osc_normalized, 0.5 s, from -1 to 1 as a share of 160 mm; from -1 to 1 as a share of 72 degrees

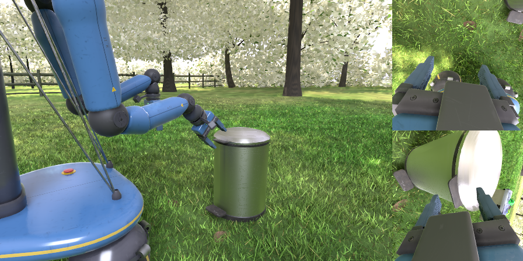R 604 -101 372, 74 0 -67, 67 0 74, 75. L 464 184 393, 0 0 -100, 0 -100 0, 94. Camera -70 -820 610, 60 77 -21, 79 -62 0

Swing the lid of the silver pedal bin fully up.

[0.208, 0.000, 0.259, 0.001, -0.010, -0.007, -0.51, 0.000, 0.000, 0.000, 0.000, 0.000, 0.000, -1.00]
